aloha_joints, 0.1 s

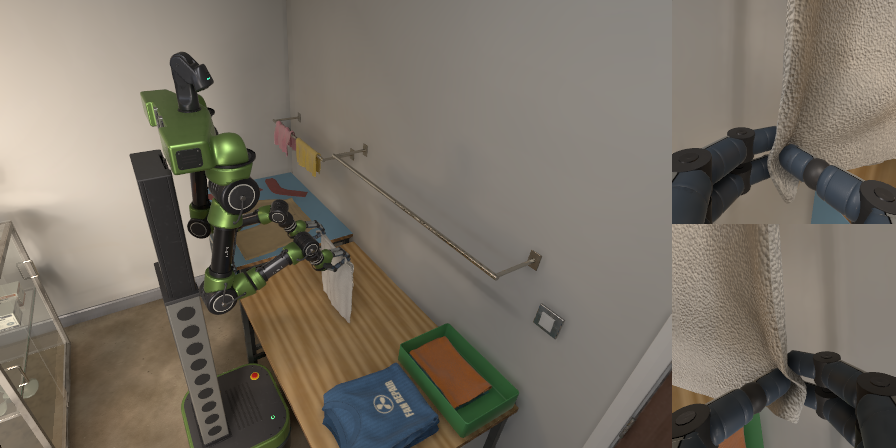R joints -5 -21 130 2 -81 0, 500 -178 368, 93 10 -37, 37 0 93, 0, tips 0 -4 140, 12 9 144, -12 9 144. L joints -34 -13 123 -12 -85 27, 500 35 368, 92 -11 -37, -37 1 -93, 0, tips 0 5 140, 12 -9 145, -12 -11 145. Torso joints 842. Base. Camera -169 -1261 1349, 42 73 -54, 87 -48 3
[-0.598, -0.220, 2.154, -0.203, -1.479, 0.473, 0.00, 0.000, 0.005, 0.140, 0.012, -0.009, 0.145, -0.012, -0.011, 0.145, -0.086, -0.361, 2.265, 0.038, -1.406, 0.007, 0.00, 0.000, -0.004, 0.140, 0.012, 0.009, 0.144, -0.012, 0.009, 0.144, 0.842, 0.000, 0.000, 0.000]

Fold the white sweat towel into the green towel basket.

[-0.618, -0.151, 2.148, -0.249, -1.480, 0.476, 0.00, 0.000, -0.015, 0.127, 0.012, 0.012, 0.134, -0.012, 0.011, 0.134, -0.013, -0.311, 2.283, 0.079, -1.407, -0.063, 0.00, 0.000, 0.016, 0.127, 0.012, -0.012, 0.133, -0.012, -0.011, 0.134, 0.842, 0.000, 0.000, 0.000]
